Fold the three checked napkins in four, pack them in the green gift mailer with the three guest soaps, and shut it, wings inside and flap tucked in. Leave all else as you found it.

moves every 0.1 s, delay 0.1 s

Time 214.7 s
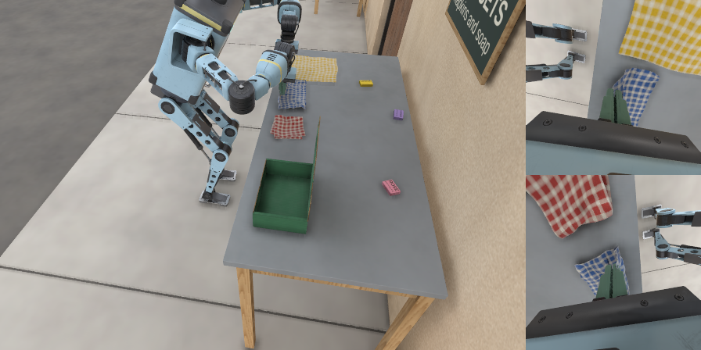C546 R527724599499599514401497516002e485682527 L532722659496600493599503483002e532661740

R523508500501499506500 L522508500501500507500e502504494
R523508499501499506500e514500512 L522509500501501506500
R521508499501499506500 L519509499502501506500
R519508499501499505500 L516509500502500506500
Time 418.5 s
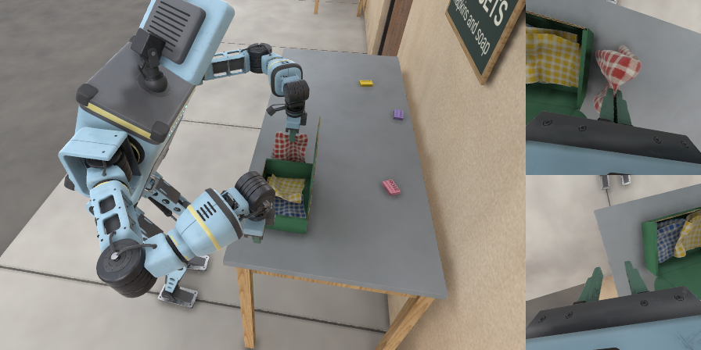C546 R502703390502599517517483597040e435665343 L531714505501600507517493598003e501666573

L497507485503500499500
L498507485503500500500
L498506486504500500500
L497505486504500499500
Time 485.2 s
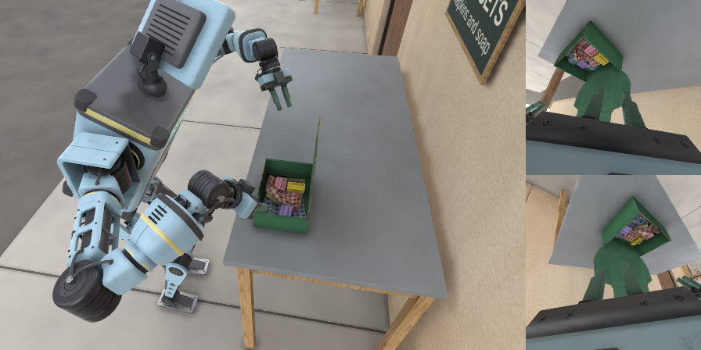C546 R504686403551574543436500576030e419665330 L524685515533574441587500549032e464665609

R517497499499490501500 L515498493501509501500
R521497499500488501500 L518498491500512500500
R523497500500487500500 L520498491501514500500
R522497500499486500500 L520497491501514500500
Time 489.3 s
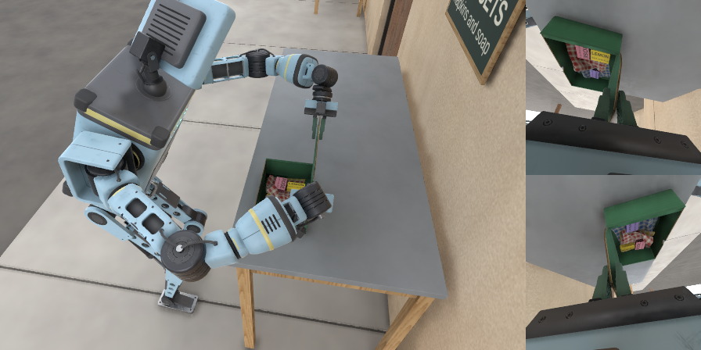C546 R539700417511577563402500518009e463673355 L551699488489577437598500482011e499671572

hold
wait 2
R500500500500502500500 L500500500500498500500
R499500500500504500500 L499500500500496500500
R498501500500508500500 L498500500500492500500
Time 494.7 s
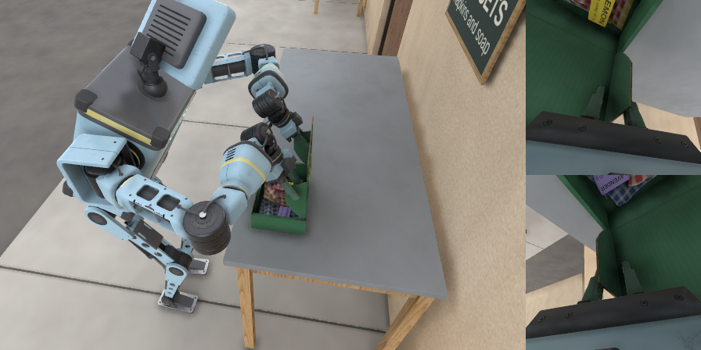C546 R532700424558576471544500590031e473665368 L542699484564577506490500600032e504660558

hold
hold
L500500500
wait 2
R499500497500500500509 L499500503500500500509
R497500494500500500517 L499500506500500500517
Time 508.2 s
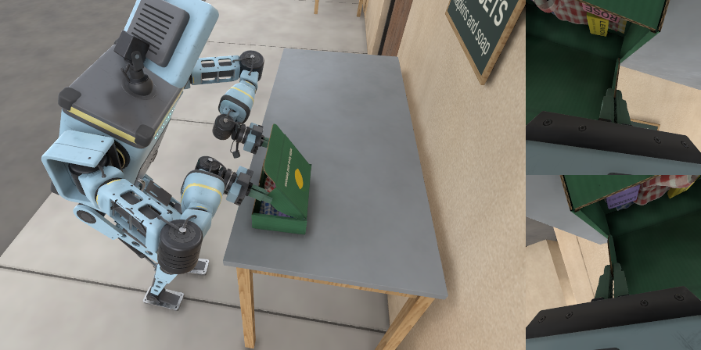C546 R511709427591536481523495597004e457675362 L521707486593534489510505599002e492671564

R516501497e500499500 L516503498 B484500501
R516501497e501498502 L515503498 B485500501
R515500497 L515502499 B486500500
R515500497 L514502499 B486500500
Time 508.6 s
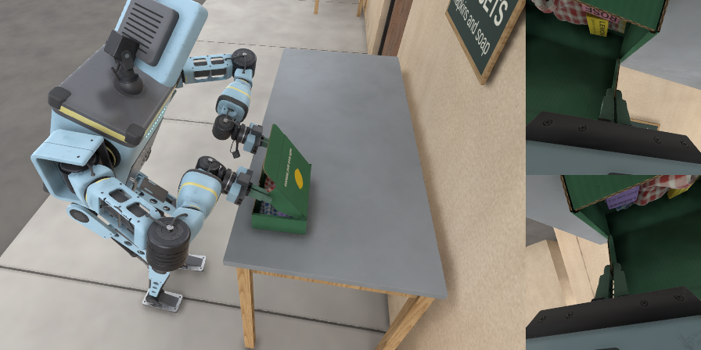C546 R511709428591536481523495597004e450674363 L520707486593534489510505599002e485670566

R514500497 L514503499 B487500500
R512500497 L512503499 B488500500
R510500498 L511503499 B489500500
R509500498 L509503500 B491500500
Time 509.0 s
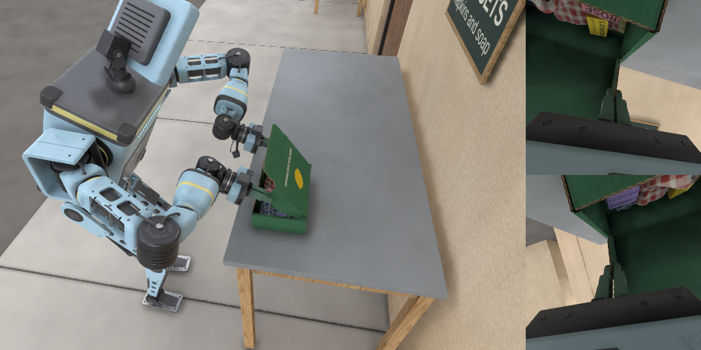C546 R511709427591536481522495597004e444674364 L520707486593534489511505599002e479670567

R507500499 L507502500 B493500500
R506500499 L506502500 B495500500
R504500499 B496500500
L502503501
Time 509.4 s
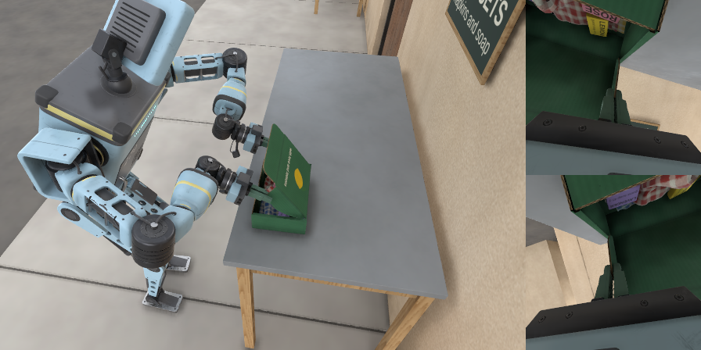C546 R511709428591536481522495597004e441674365 L520707486593534489510505599002e476670567

hold
hold
R500501500500500500500 L500501500500500500500
R500502500500500499500 L500503500500500499500
R499504500500501497500 L499505501499500498500
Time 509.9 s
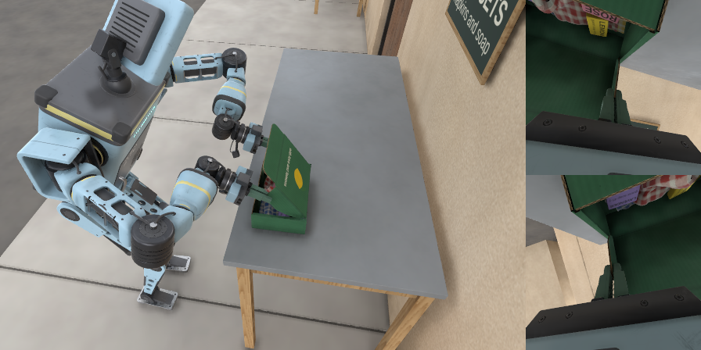C546 R511709428591536481522495597004e441674365 L520707486593534488511504599002e475670567

R497505500500501496500 L497506501499500498500
R497506501500501496500 L496508501498499498500
R497508500500501496500 L496510501498499499500
R496509500500501496500 L496511501499500499500
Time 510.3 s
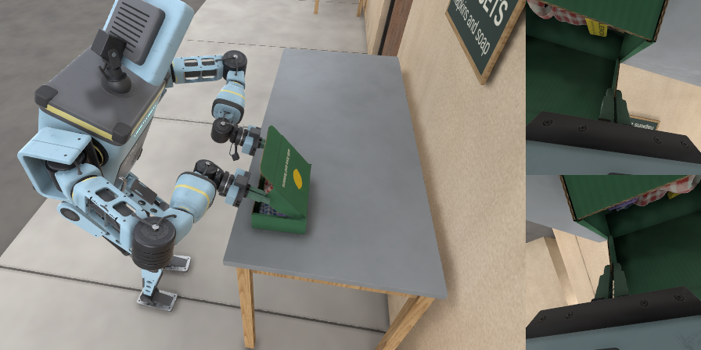C546 R510711428593531481522494597004e441677366 L519709486595528488511505599002e475673567

R496509500499500497500 L496511501499500500500
R497509501499500497500 L496512501499500501500
R497510500500501497500 L496512501499500501500
R497509500500501497500 L497512501499500500500e500504499
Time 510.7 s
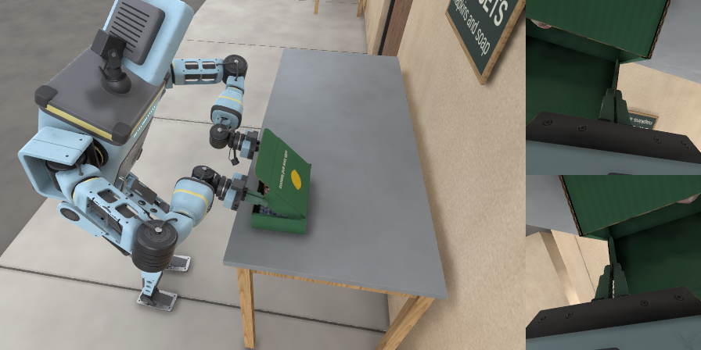C546 R508714428595524481522494597004e440681366 L517712487597521488511506599002e475677566

R497509500500500497500 L497512501499500500500
R498509500500500497500 L497512501499500501500
R498508500500500497500e501505503 L497511501499501501500
R499507500499501497500e502503503 L498510501499501501500
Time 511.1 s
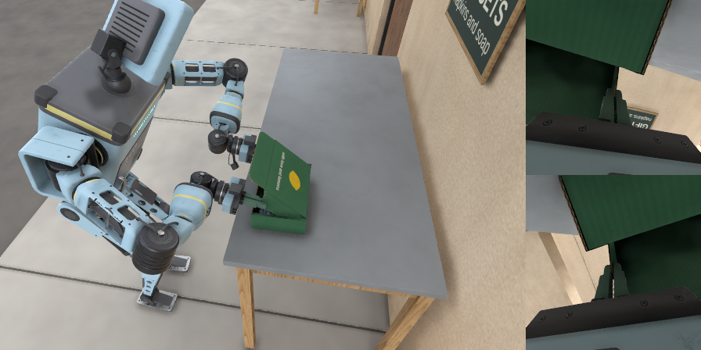C546 R507717428596518481521493598004e440684367 L516715487598515488511507599002e475679565

R499507500499501498500 L498509501499500501500
R500505500500501499500 L499508501
R500504499 L499507501
L500505501500500504500
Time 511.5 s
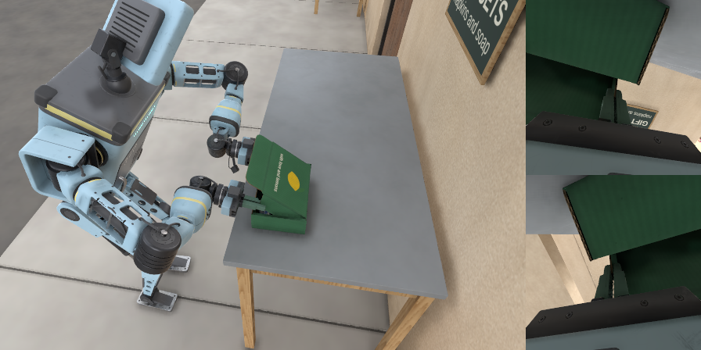C546 R506720429597514480521493598004e440686368 L516717487599511487512507599002e475682564

hold
L500504501
hold
R501501500500500500506
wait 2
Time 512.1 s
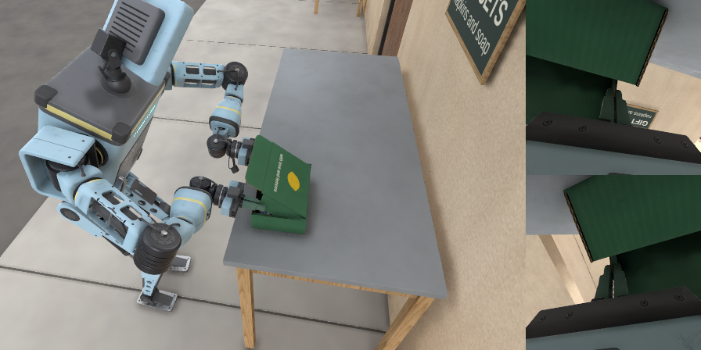C546 R506720429597513480521493598004e440686368 L516718487599511487512507599002e475682564

hold
hold
hold
R501500500501500501510
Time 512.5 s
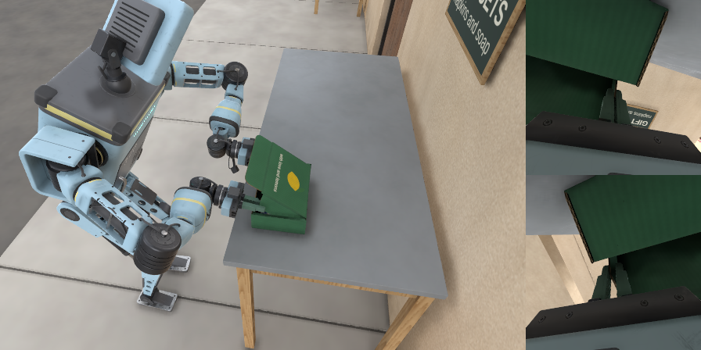C546 R506720428597514480521493598010e440686368 L516718487599511487512507599002e475682564

R500500500
hold
R497500501
R492499502
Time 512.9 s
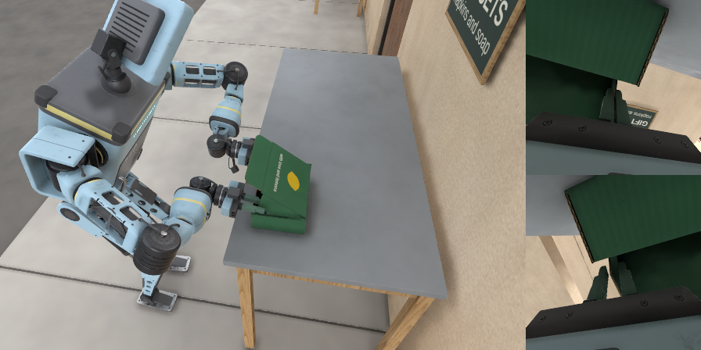C546 R506720428597514481521492598020e440686368 L516718487599511487512507599002e475682564

R487498502
R483497502e500500501
R480497504
R479497505499500500504
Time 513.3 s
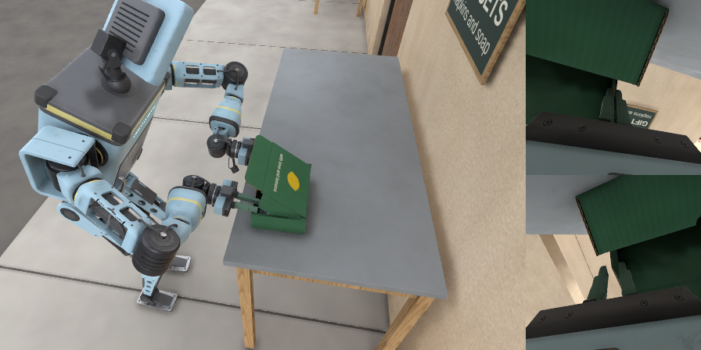C546 R500719429597515480521492598020e440686367 L516718487599511487512507599002e475682564

R479498505498500499500
R478498507497499499506e502504504
R477497509497498499500e504503506
R477496511497498499503e502509506
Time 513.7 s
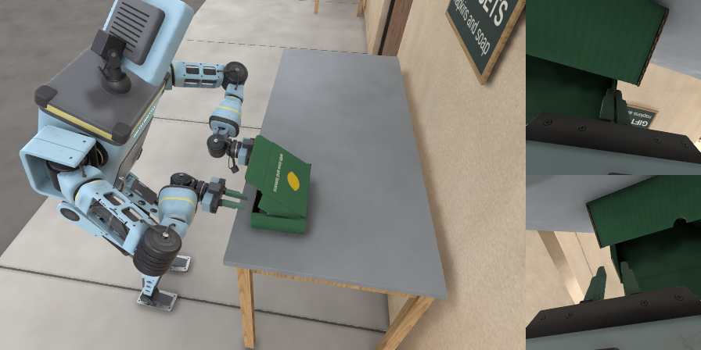C546 R490718432597513481519495598027e440688368 L516718487599511487512507599002e475682564

R480496512496498499500e499516506
R484494512496498499500e497518507
R489490515e500516510
R494484518e503515515
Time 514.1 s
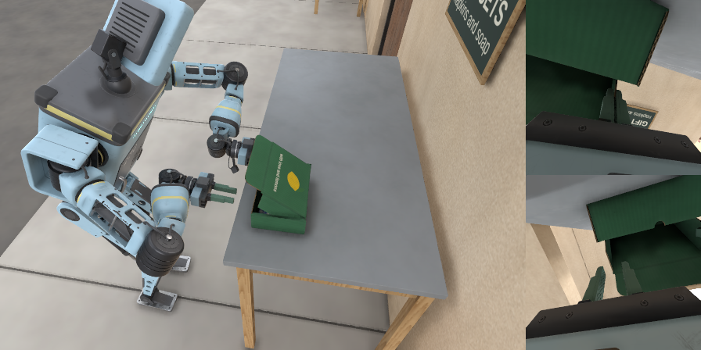C546 R481715437598511484517500599030e440694371 L516718487599511487512507599002e475682564

R496477522e502521519
R497473524e497531522
R499473520e495532523
R501475516e496527522
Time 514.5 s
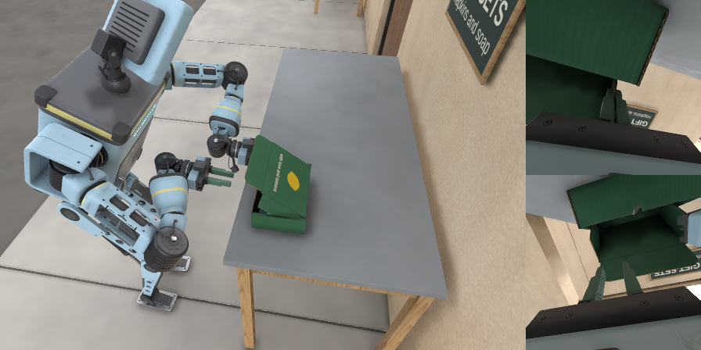C546 R479705447598511483517500599030e440704379 L516718487599511487512507599002e475682564

R502478511e498518518
R502481507e500510513
R503483505e501505510
R504484504e502502509
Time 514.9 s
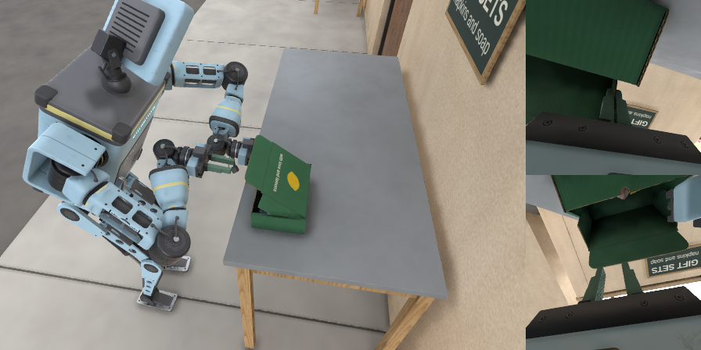C546 R480695451598511483517500599030e439712387 L516718487599511487512507599002e475682564

R506486502e502501506
R506489501e501502504
R504494500e501501502
R502498500
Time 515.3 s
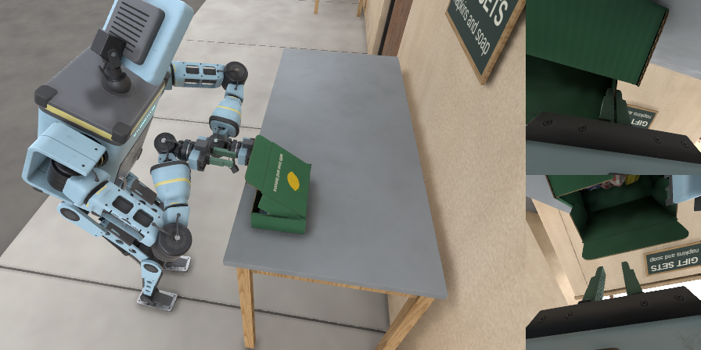C546 R482690452598511483517500599030e439713390 L516718487599511487512507599002e475682564

hold
hold
R503500500e498504501
R506500500e495507502
R511500501e494509503
